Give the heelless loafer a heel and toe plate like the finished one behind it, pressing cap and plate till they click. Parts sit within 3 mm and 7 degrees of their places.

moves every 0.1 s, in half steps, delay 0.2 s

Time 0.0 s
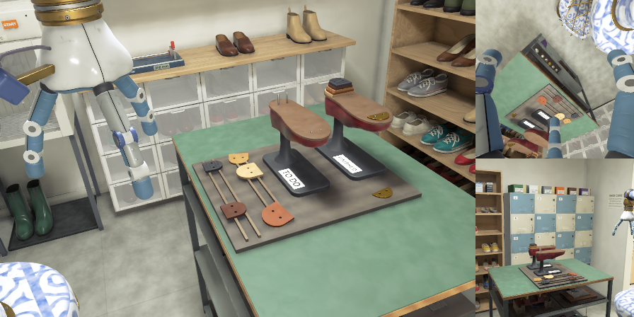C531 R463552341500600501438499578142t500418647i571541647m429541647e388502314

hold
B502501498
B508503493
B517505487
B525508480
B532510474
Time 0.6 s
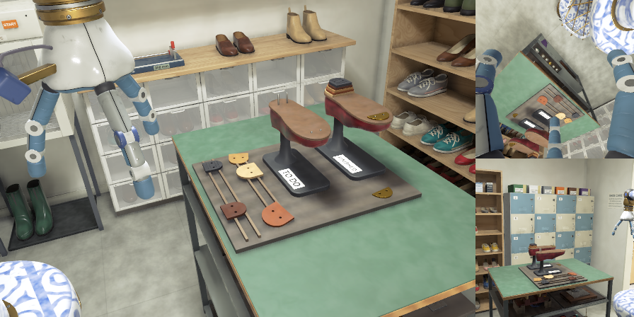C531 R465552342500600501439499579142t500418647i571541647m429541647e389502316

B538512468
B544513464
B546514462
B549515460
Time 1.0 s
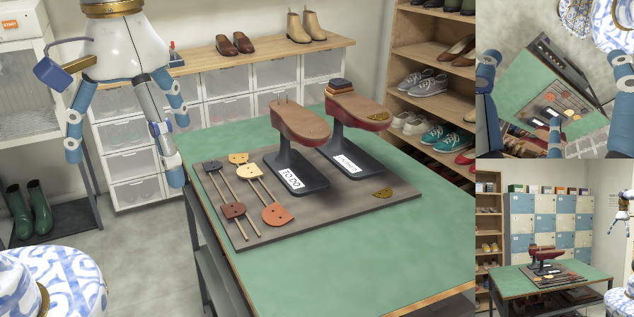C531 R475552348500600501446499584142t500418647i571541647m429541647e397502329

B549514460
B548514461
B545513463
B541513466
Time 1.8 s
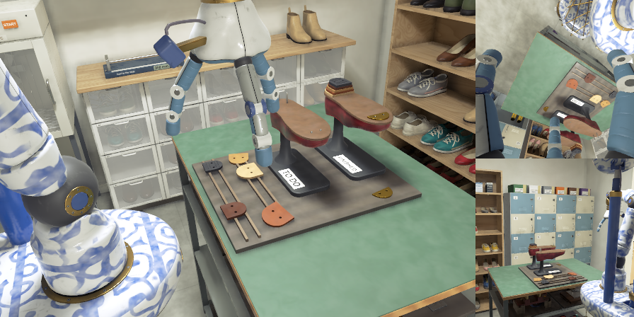C531 R500552356500600501465499594142t500418647i571541647m429541647e420502354

hold
hold
hold
hold
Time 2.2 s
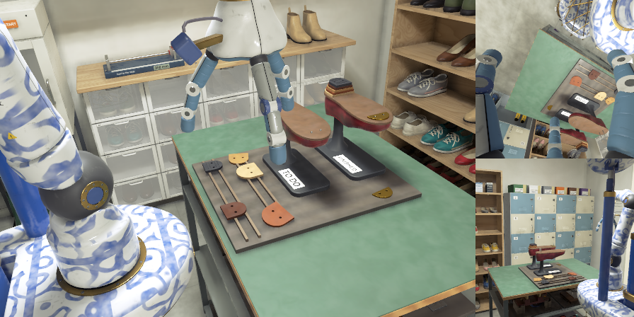C531 R503552357500600501466499594142t500418647i571541647m429541647e423502356

hold
hold
R499510514500502500500t500501500i499500500m501500500
R499522532500504500500t500507500i494497500m506497500
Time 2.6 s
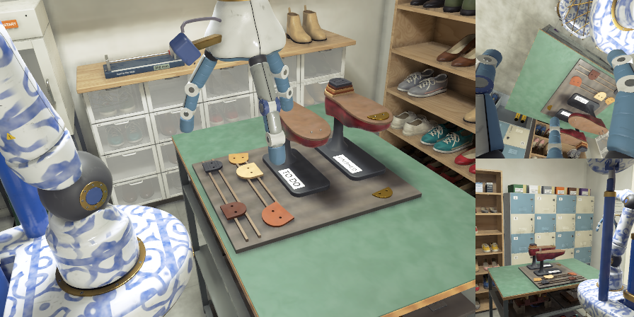C531 R503552357500600501466499594142t500418647i571541647m429541647e422502356

R498538557500508500500t500512500i490494500m510494500
R497550573500510500500t500511500i491494500m509494500
R499560587500512500500t500509499i491495499m509495499
R498566595500512500500t500506500i491495500m509495500
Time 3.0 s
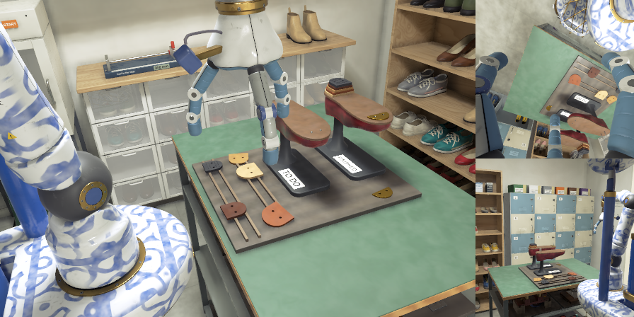C531 R502560367500600500471500596125t500429647i561535647m439535647e422501357

R496568599502512500500t500505500i490495500m510495500
R496568597502512500500t500505500i490494500m510494500
R496568599502514500500t500507500i490494500m510494500
R498568599502514500500t500508500i490494500m510494500
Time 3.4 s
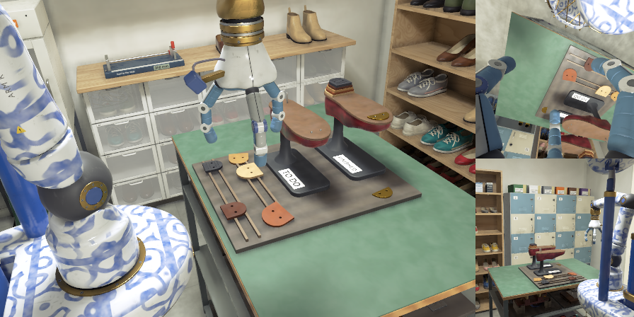C531 R501573387500600500480500598103t500437647i550529647m450529647e426500362

R498566599502514498500t500508500i491495500m509495500
R496566597502512500500t500508500i496498500m504498500
R496568599502512500500t500508500i497498500m503498500
R496568599502512500500t500508500
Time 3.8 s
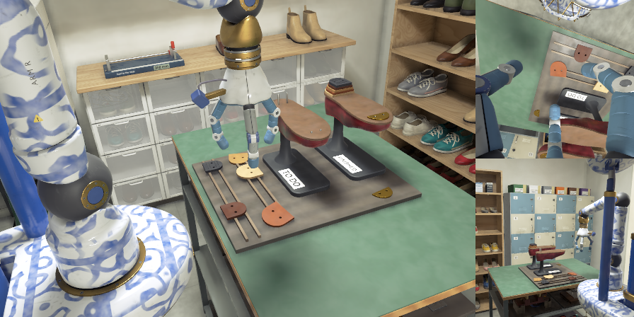C531 R501587407500600500490500599081t500447647i540523647m460523647e433499372

R496568599502514498500t500503500i493495499m508495499
R496568599502514500500t500516497i476486493m524486493
R498568599502512500500t500502500i499499500m501499500
R498566599502512500500i507504501m492504501
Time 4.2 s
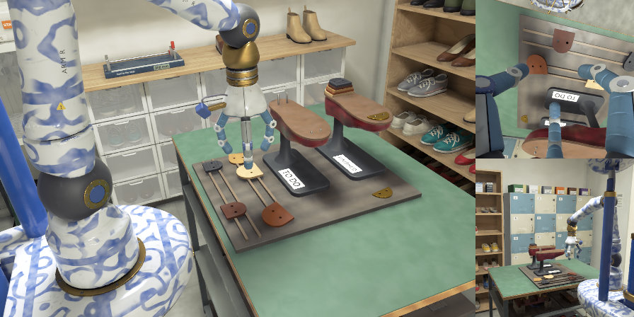C531 R500602428500600499500501600061t500456646i531518645m469518645e442500388

R496568601502512498500t500495501
R496566599502512498500e527534588
R497562593502512500500m498502500e521538584
R498556581504512500500i501501500
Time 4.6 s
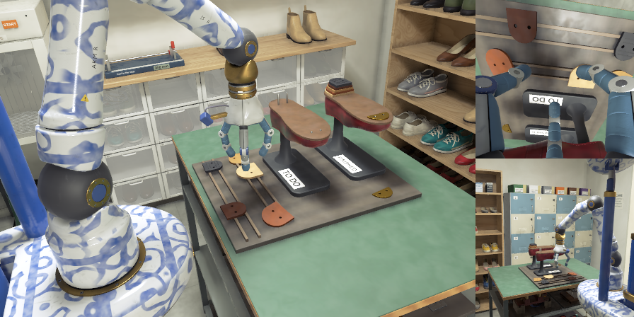C531 R499616448500600499508501600070t500456647i537521646m462521646e449506406

R498544562504508500500
R498528542502506498500
R500512522
R501502508502500500500
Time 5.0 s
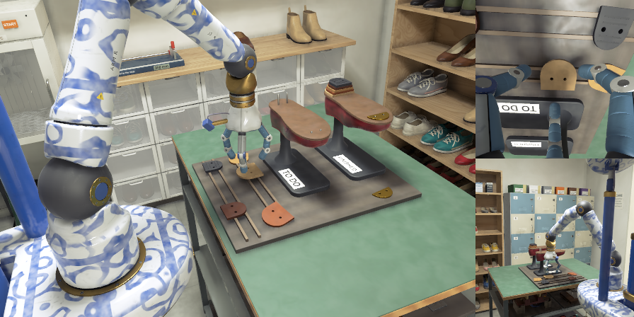C531 R499625461500600499515501599071t500456647i538522646m462522646e452512418

R500500500
hold
R500502498t500503500i498499500m502498500
R502510498500502500500t500505500i496498500m504497500
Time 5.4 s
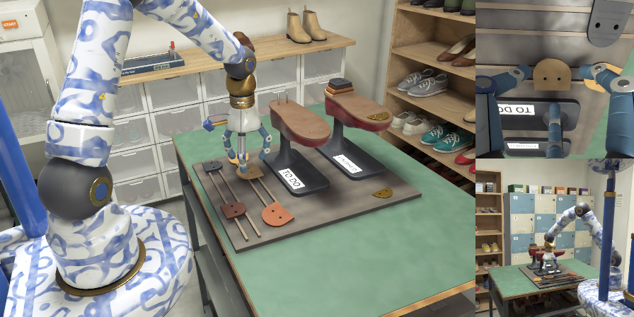C531 R499626462500600500515500599071t500456647i538522646m462522646e453513419

R504522496t500505500
R502526498t500505500i496498500m504498500
R502524498t500505500i496498500m504498500
Rt500505500i496498500m504498500
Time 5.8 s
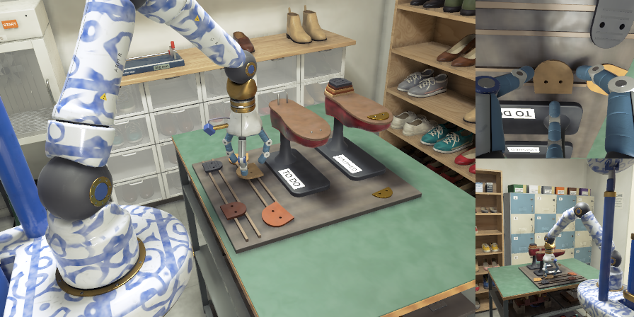C531 R499629462500600500516500599062t500462647i534520646m466519646e454514420

R500504500t500505500i496498500m504498500
Rt500505500i496497500m504498500
Rt500505500i496497500m504498500
R500500500t500505500i496498500m504498500
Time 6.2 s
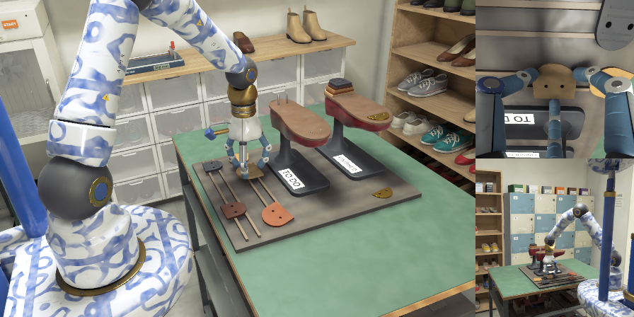C531 R499631462500600500516500599051t500468647i530517646m470517646e454515421

Rt500505500i496498500m504498500
Rt500502500i500500501m504497500
Rt500502499i498499499m502499499
Rt500505498i494496498m506496498
Rt500509497i490494496m510494496
Rt500510497i488493496m512493496
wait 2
R500484500
R500462500500506500500
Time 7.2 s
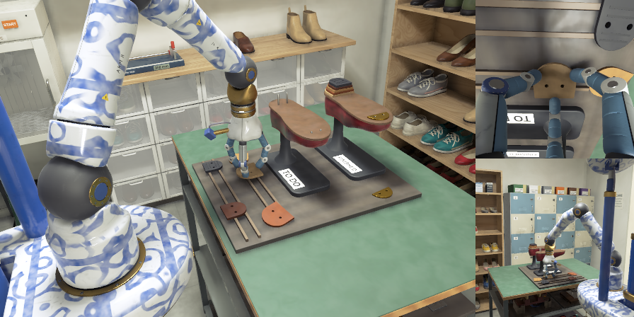C531 R499631462500600500516500599046t500471647i527516647m472516647e454515421

R500432500500528500500
R500410498500552500500
R500398498500566500500
R502394500500568500500
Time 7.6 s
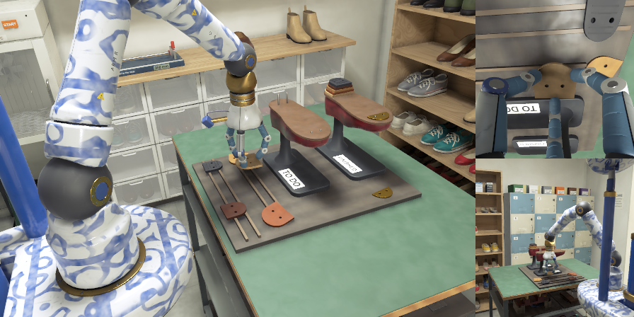C531 R499618462500600501535500594046t500471647i528516647m472516647e450510416

R502392500498568500500
R500392500498570500500
R504400502500568500500
R510408503500568500500
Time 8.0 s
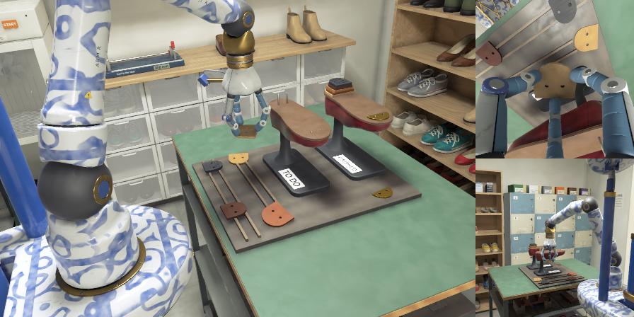C531 R499596462500600501575499566046t500471647i528516647m472516647e444506408

R525426508498568502500
R538446514498568502500e509514533
R557472522500566500500e519526552
R565492526500562500500
